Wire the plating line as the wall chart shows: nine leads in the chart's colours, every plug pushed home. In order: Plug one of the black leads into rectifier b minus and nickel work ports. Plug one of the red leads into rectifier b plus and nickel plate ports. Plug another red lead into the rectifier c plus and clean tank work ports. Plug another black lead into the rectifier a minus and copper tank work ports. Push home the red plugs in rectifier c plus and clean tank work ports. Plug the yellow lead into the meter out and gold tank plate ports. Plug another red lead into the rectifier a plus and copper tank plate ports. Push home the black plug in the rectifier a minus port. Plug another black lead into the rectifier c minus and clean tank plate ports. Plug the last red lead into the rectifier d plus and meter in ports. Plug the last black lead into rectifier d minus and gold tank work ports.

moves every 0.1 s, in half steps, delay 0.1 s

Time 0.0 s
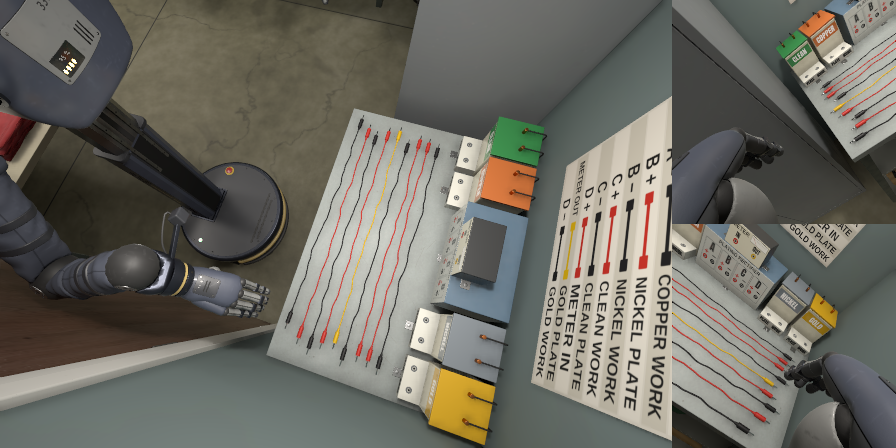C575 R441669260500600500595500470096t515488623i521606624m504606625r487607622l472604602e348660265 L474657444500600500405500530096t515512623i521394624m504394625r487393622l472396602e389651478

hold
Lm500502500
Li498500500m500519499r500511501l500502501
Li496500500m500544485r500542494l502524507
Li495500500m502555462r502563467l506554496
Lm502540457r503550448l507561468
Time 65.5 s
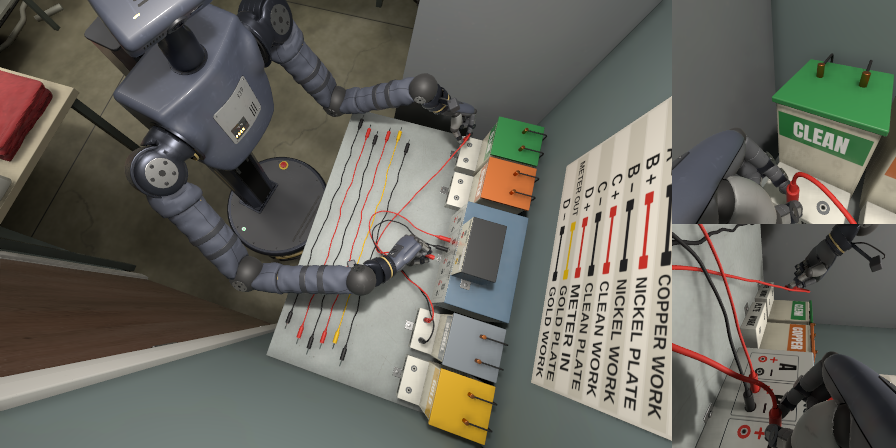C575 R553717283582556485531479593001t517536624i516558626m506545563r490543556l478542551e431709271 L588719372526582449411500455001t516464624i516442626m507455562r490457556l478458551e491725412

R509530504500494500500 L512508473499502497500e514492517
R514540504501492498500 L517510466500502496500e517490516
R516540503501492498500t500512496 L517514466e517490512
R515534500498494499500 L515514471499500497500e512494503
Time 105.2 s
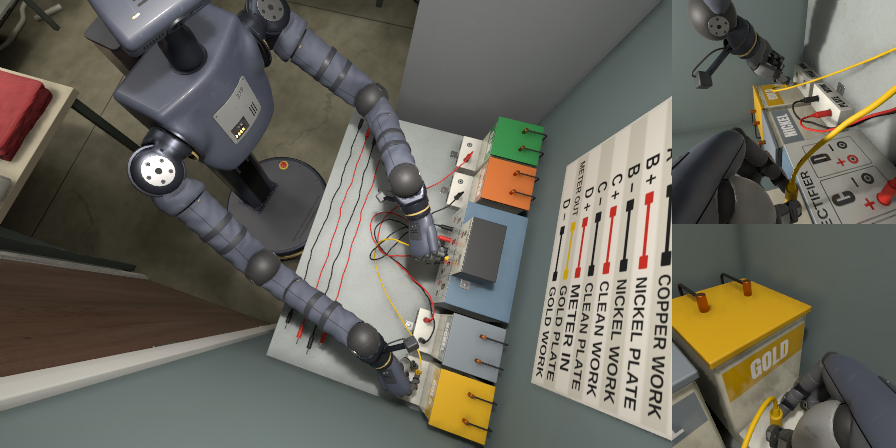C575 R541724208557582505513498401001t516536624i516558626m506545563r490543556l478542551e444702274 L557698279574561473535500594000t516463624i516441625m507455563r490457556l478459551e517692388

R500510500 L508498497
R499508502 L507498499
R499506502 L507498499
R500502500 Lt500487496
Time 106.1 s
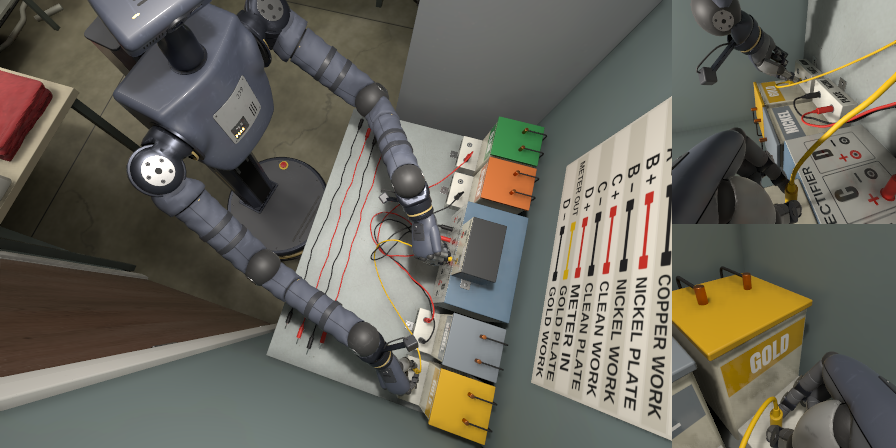C575 R541725209556583505513497401001t515536625i516558626m506545563r490543556l478542551e444703274 L559698279575561473535500594001t515463624i516441625m507455563r490457556l478459551e518691387

R500506500 L503500497
R500510500 L508500497
R500518500t502515495i503485495 L513500495
R500526500t502518493i503482493 L518502495t501484494i503516494
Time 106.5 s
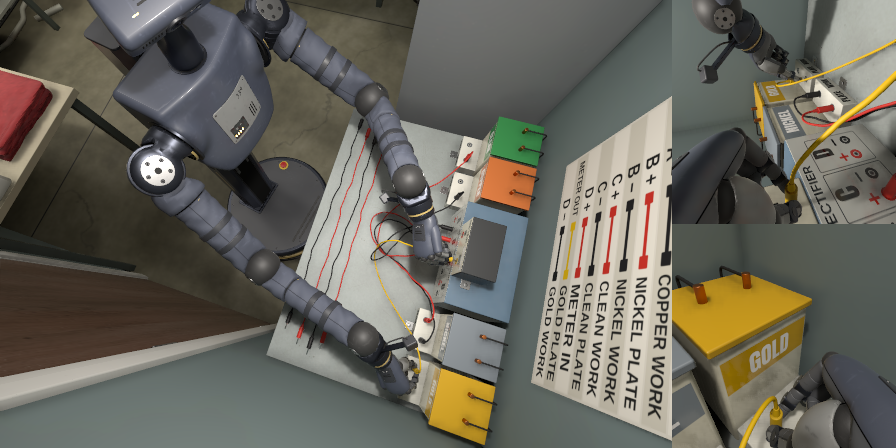C575 R540726209557582505513497401001t516536625i516558626m506545563r490543556l478542551e444703274 L559697279575561472535500594001t516463624i516441625m507455563r490457556l478458551e518691387

R500530500t502521492i504480492 L520502494t501481493i503518493
R503530499t502523491i504477490 L521502492t501478491i504521491
Rt501525489i503474488 Lt501476490i504524490
Rt500520492i500477490 L515502496t500481492i502519492
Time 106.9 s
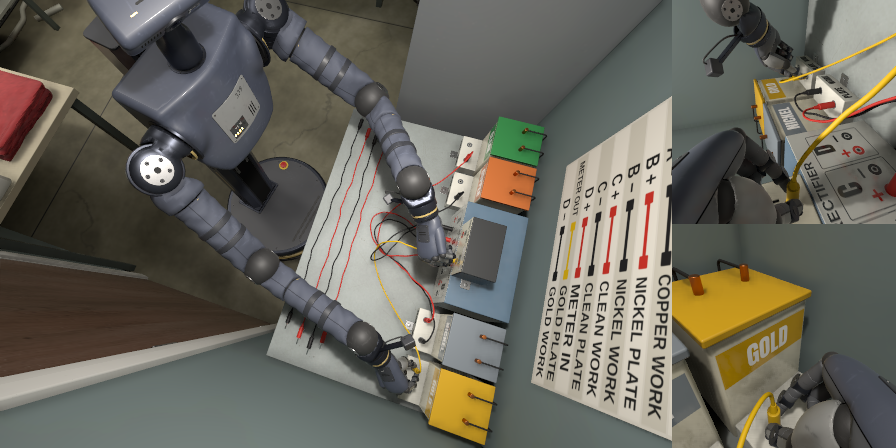C575 R540728209557582504513497401000t517537624i517558626m506545563r490543556l478542551e443703275 L561697278575561472535500594000t517463624i521441626m507455563r490457556l478458551e518689386

R503518499t500507498i502492498 L511506496t500494498i497508497
R503512499t500499500i501501500 L508504497t500501500i498500500
R503506499t500497500i499502500 L504504500t500502500i498498500
R504498500t500497500i500503500 L497504501501498498500t500503500i499497500
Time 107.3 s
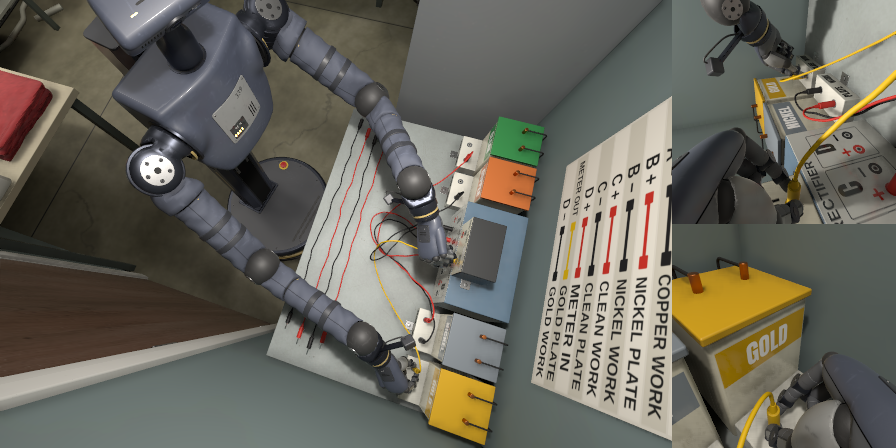C575 R540729208556583505513497401003t517535624i519560626m506545563r490543556l478542551e443703275 L562697278575560472535500594003t517465624i517439626m507455563r490457556l478458551e518690386

R504478502503500499500t500498500 L480504506499498497500t500502500i499498499
R502462501 L463500510498496495500i499499499
R500462500503500499500t500499500i499501500m500499503r500499502l500499501 L462500512498496495500t499502500i499500500m500501503r500502502l500501501
R500472500503500499500t499499500i498500499m500499507r500496504l501497503 L472500510m500502507r500501503l500501503
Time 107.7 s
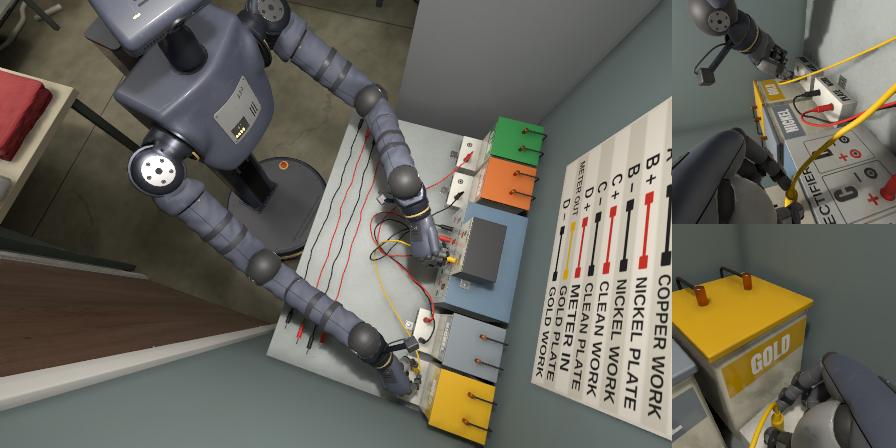C575 R541724209557582506513499401006t517533624i519562626m506545563r490543556l478542551e444702274 L557698279577558474533500595005t517466624i516438625m507455563r490457556l478459551e517692388

R501486498t499499500i497500499m500498507r500499505l501498505 L487502505t498502500r500502507l501503504
Rm500500506r500499503l501499503 Lm499500503r500500505l501501505
Rt499499500m500500505r500501504l500500502 Lm499500502r500501502
R499500502i499500500m500500502r500501503l500501503 Lm500500502r500500502l500500503
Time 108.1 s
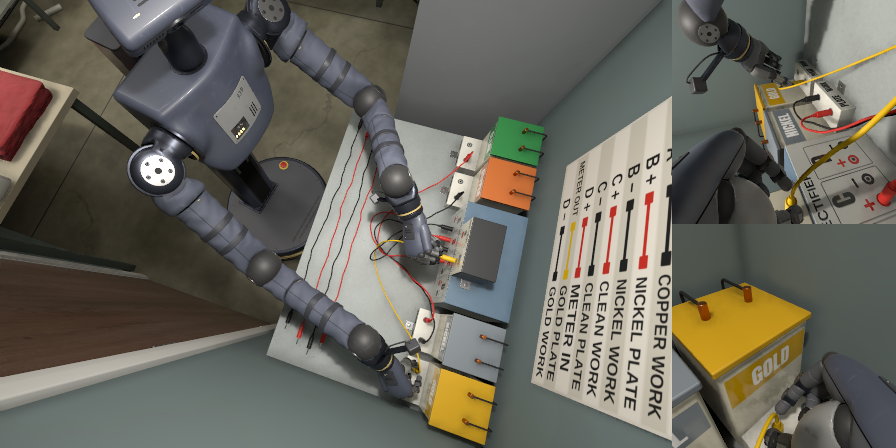C575 R541721208557582507513500401006t516532624i516562625m506543571r490541561l479539555e445701274 L554698280577558474532500595006t515468624i516438625m506457569r490459562l479461556e516695389

Rt499504500i499496500m500500503r500499505l500500504 Lt500496500i500504500m500500505r500501504l500500503
R499502502 L503500499499498497500t500495500i500505500
Rt500505500i500495500r500499502 L503502497i500505500
R502502501t500505500i501495500 Lt500496500i501505500
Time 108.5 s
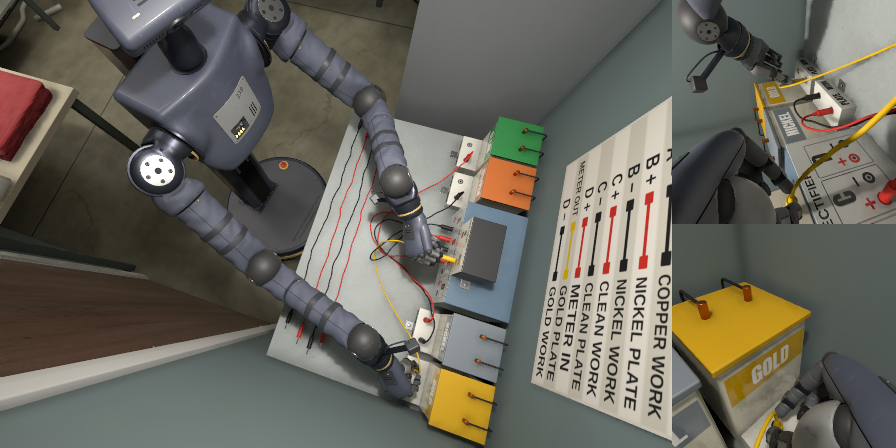C575 R541722209557582507513500401000t515536624i516559626m506543574r490540566l478539559e445701274 L555698280578557474531500595000t515464624i516442626m506457574r490460566l479461559e516695388

R502502501t500504500i501495500 L503500499t500496500i501505500
Rt500504500 Lt500496500i501506500
R499502502t500508497i501491497m500500499r500500499 L502500501t500496498i500506498
Rt502518494i503481493m500500497r500500497l501500498 Lt501485495i502516494m500500497r500500497l500500498
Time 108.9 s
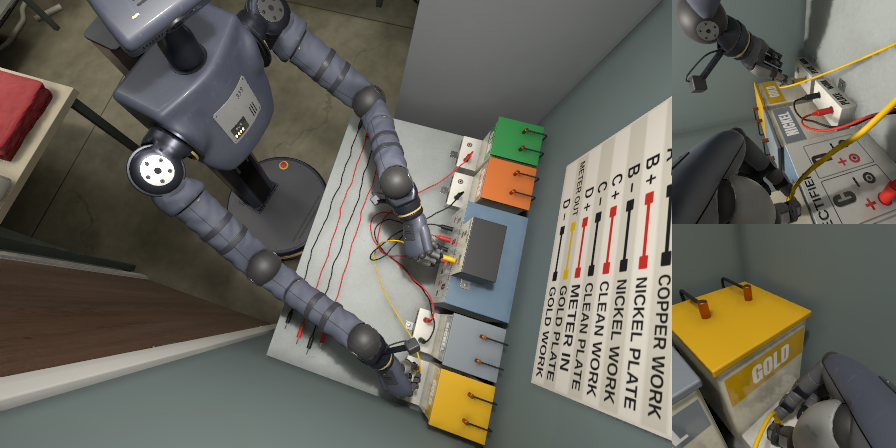C575 R541722209557582507513500401000t515538625i516556626m506543575r490540566l478539559e445701274 L555698280578557474531500595000t515463625i516445627m506457574r490460566l479461560e516695388

R500506500t503524490i505475489 L504502500t502476490i504524489l501500497
R500514500m500500497r500500497l501501497 L510500498t503475490i505525489m500500497r500500497
R500526500502502501500m500500497r500500497 L518500495t502476490m500500497r500500497l501499497
R500538500m500500497r500500497l501500498 L527500492m500500497r500500497
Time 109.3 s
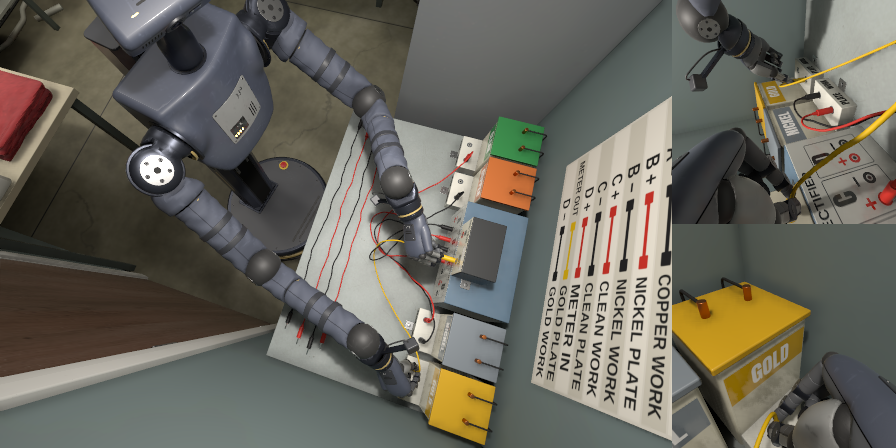C575 R541722209558581507512499401000t516539625i516554626m506543570r490540562l479540556e445702274 L555698280578557474532500595000t516462624i516447626m506456570r490460562l479460556e516694388

R500552500m500500497r500500497l500500498 L537502490m500500497r500500497l500500498
R503556499 L538504488m500500497r500500497l500500498
R502558501m500500497r500501497l500500498 L534508491t501477491i504522490m500500497l500500498
Rt500520492i504480491m500500497l500501498 Lt501482492i503517491m500500497r500499498l500499498
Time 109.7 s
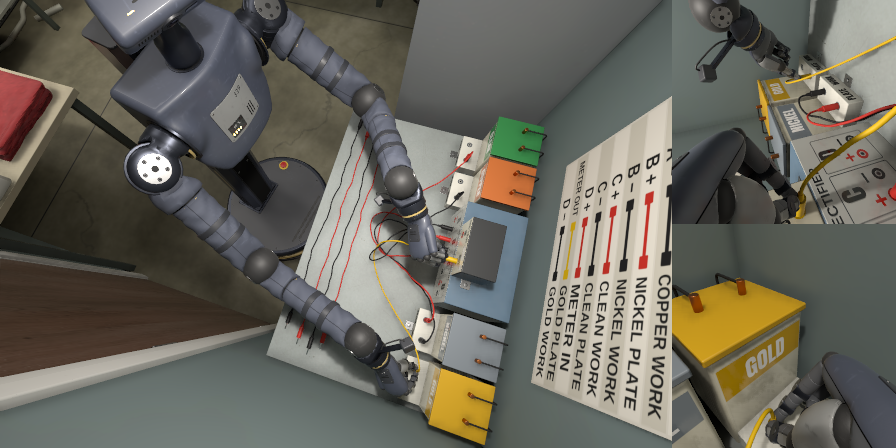C575 R540724208559580506512498401000t518539625i516554626m506544567r490540559l479540554e444702274 L559696278579556474532500595000t515458623i517450625m506456566r490460559l479460553e517692386

Rt499515494i503486494 L520518494t503481492i504519490m500500497l500499498
R505550502t498509497i501491497m500501499r499501500 Lt503480492i503520490m500499498r499499498
R505550502t498508497i501492497m500500502r499501502l500500501 Lt503480491m500499498r499499498l500499499
hold
R505546502m500500503r500500503l500499503 L512520497i503521490r500498499
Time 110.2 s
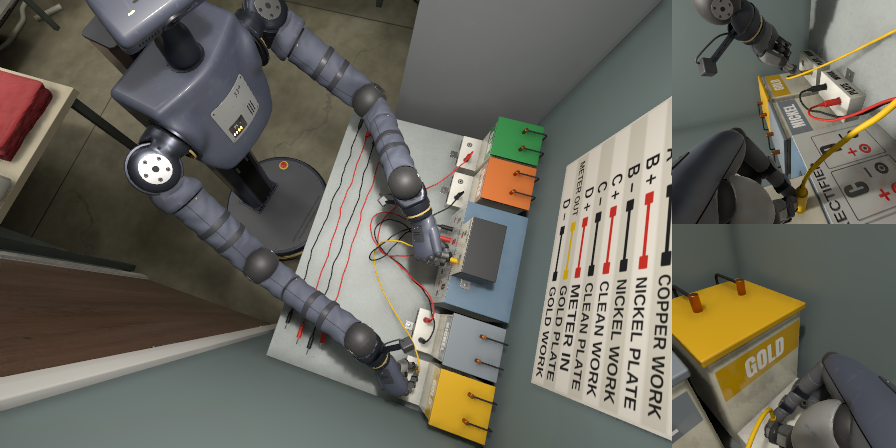C575 R540724208560580505512498401000t518538625i516554625m506544566r490542559l478541553e444703274 L559696278579556473532501595000t514458623i518449625m506455563r490458556l478458551e517691386

R505538502 L510520498
R505528502 L509520500
R505516502i501492498m500500501 L504518500t503481492
R499506502t498504499i501496499m500500502r500499501l501500501 L499512502t503489495i502513494m500500503r500501502l500501501
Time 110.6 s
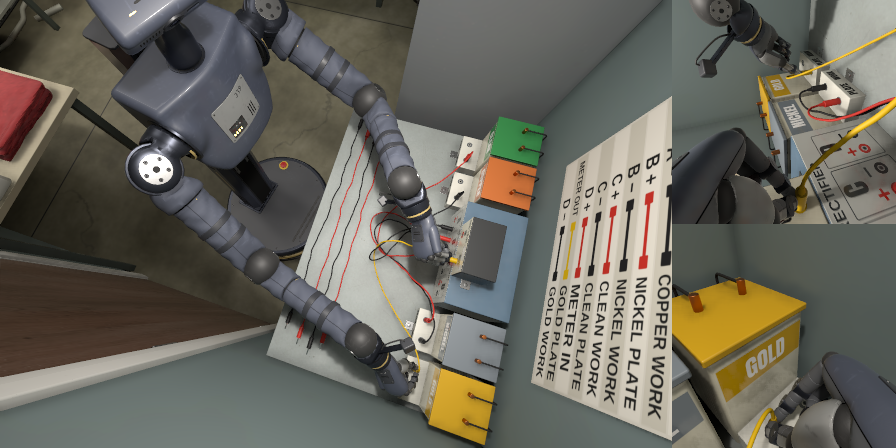C575 R540724208558581506512499401000t518538624i516555625m506544568r490541561l478540556e444702274 L559696278579556473532501595000t514457623i517449625m506455563r490457556l478458551e517692387

R493494501t498496500i500504500m500499503r500499503l501499502 L491506505t502503500i500498499m500501506r500501503l501503503
R478482499t498490500i499509499m500500505r500498503l501499503 L478490510t501513501i498487500m500501511r500502508l501502507
R466470498499498502500t499489500i498510499m500500504r500499503 L466474513t500514501i498485500r500502507
R457468499497496503500r500500502l500500502 L463464519500496500500t500511501i498487500l500500504
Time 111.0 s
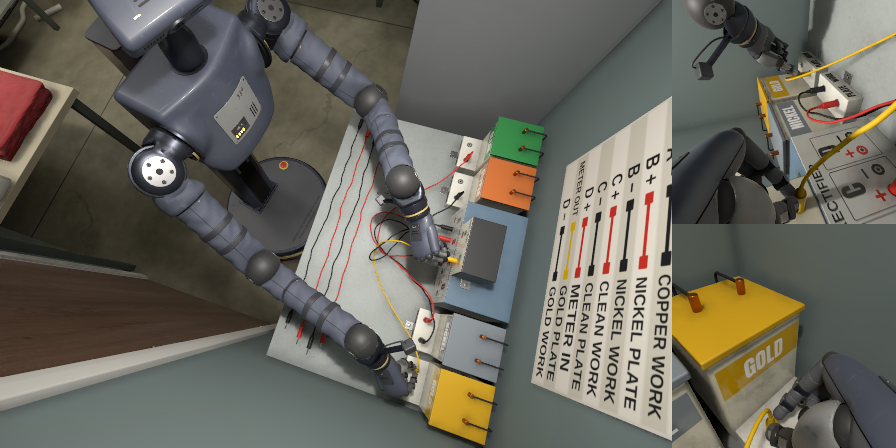C575 R537722208557582507512500401004t515533624i516560625m506544573r490540564l479539558e441704274 L556695280578557474531500595000t515465624i516442625m506457571r490459562l479461556e517693388

R457472499495494507500t500497500i499503500 L468470523500492500500i499495500r500500502l500500502
R463484504490492513500 L482488531502488501500r500500502
R474490510486488518500 L496504540500482500500
R478494516484486521500e477504488 L504514545500478500500
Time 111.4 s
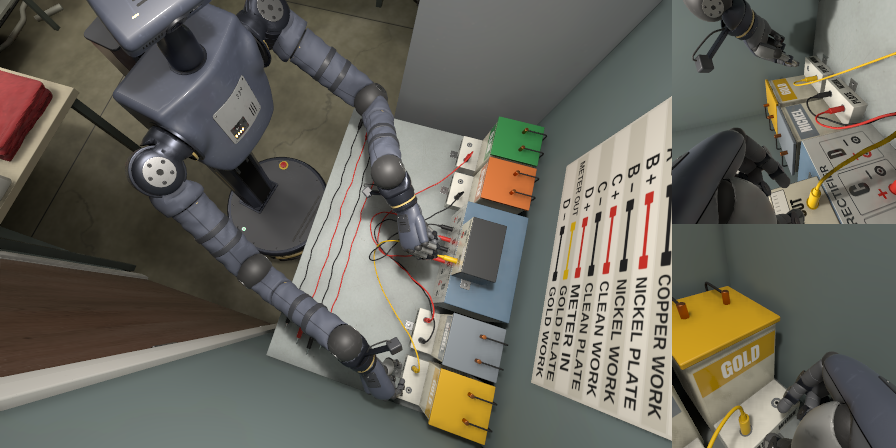C575 R528717209550586505517495402012t515528624i515565625m506544574r490540566l479539560e436707272 L551690286580557480525500597012t515472624i515434625m506456574r490460566l479461559e517695390

R479494517481484522500 L504518545500476500500
R478496516481484522500 L504520545500476500500
R478496515481484522500 L505522548500476500500
R480494515481484522500 L504520550500476500500t500499500
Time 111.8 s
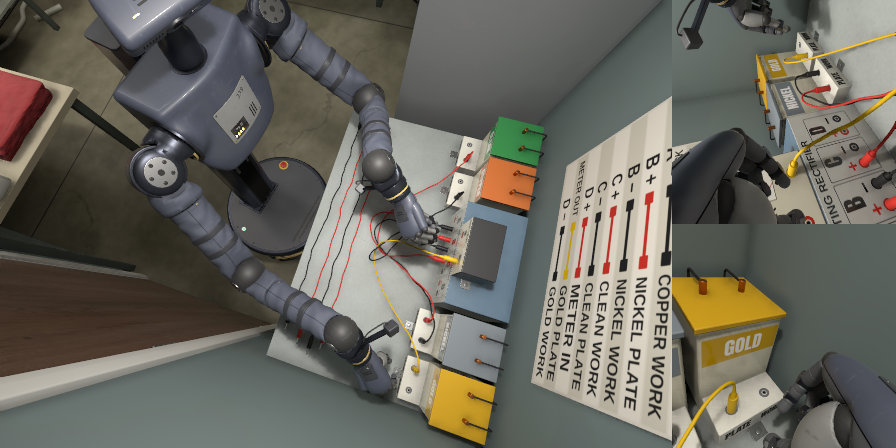C575 R523716212535594497530486406012t515528624i515565625m506544574r490540566l479539560e431707269 L552694296582557494507500600012t515472624i515434625m506456574r490460566l479461559e515700395

R480494515481484524500 L504520550502476501500
R478492515482484525500 L503520549502476501500
R479492513483484523500 L500522550500476500500
R481492514481484522500 L499522552500476500500
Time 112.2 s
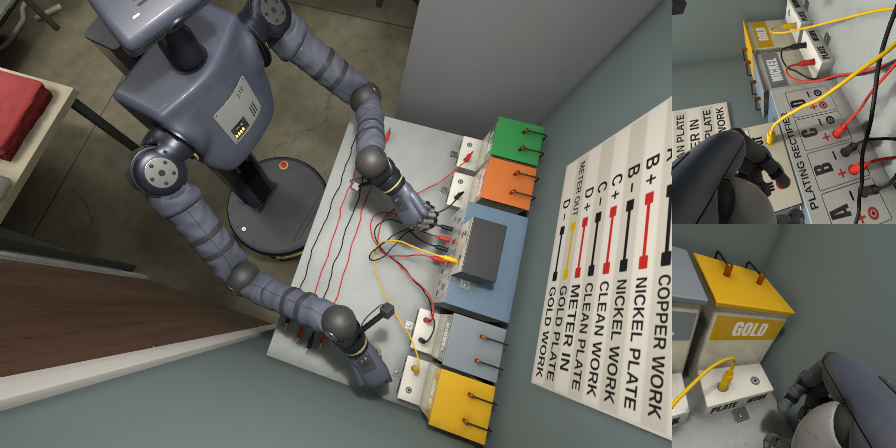C575 R518715215519597487544480413012t515528624i515565625m506544574r490540566l479539560e428707267 L553698308582557509489500599012t515472624i515434625m506456574r490460566l479461559e513704399

R481492514481484522500 L501520553501474498500
R481488514481484522500 L499520552503474499500
R479488513483484523500 L496520553502476501500
R479490513483484523500 L496520555500476500500
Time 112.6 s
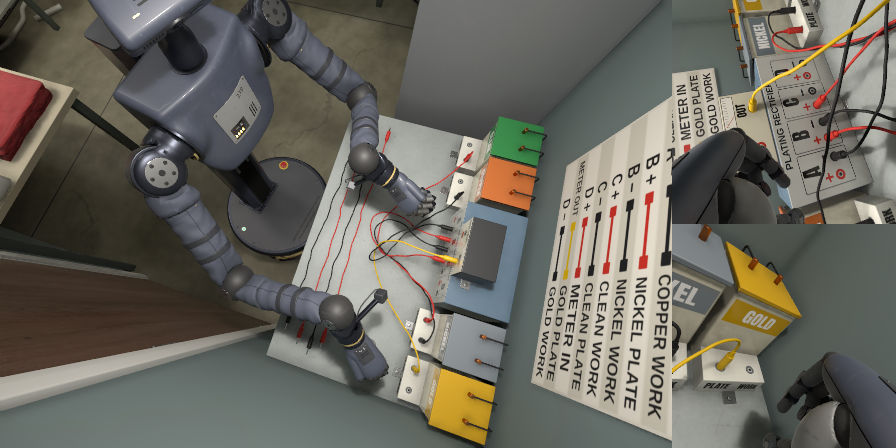C575 R513712217505597474558476422012t515528624i515565625m506544574r490540566l479539560e425706264 L552703320579557524471500596011t515471624i515434625m506456574r490460566l479461559e510708403

R479492513481484522500 L495522557500474500500
R475502517481482524500 L492526562500472500500
R468512519481482524500 L490530568500470500500
R461522520481484524500 L486534577500466500500e484518532
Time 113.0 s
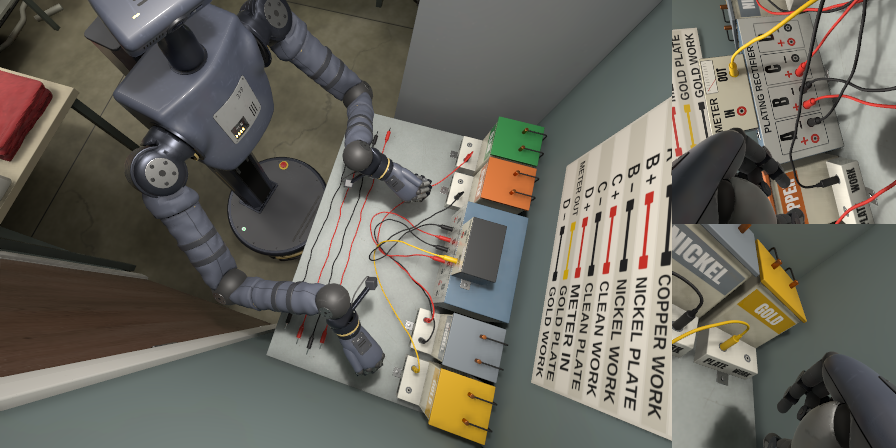C575 R507712220492592461571478434012t515528624i515565625m506544574r490540566l479539560e419706262 L551708334572557539453500588011t515471624i515434625m506456574r490460566l479461559e507713409

R456532520481484524500 L484538582502464501500
R455538524481484524500 L480540585502462501500
R454538526481484524500e446504489 L478542586500462500500e460534531
R455538524481484524500 L473540586500462500500e437546525
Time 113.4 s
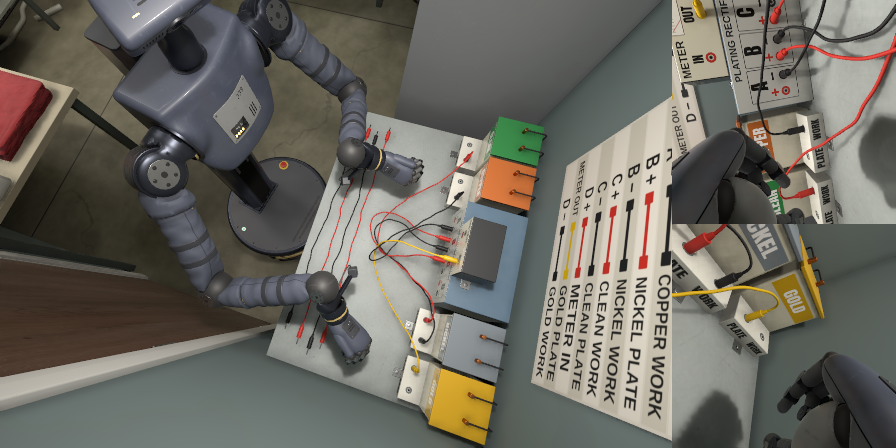C575 R497718224482582446582482446012t515528624i515565625m506544574r490540566l479539560e408708260 L546716352559557557431500572011t515471624i515434625m506456574r490460566l479461559e501718417

R455536524481484524500 L469540585502462501500e414554517
R456536525482482525500 L468540584503462499500e402552514
R458536525483484523500 L468542584503462499500e399546512
R462532523482486521500 L469538576502464501500e412532512
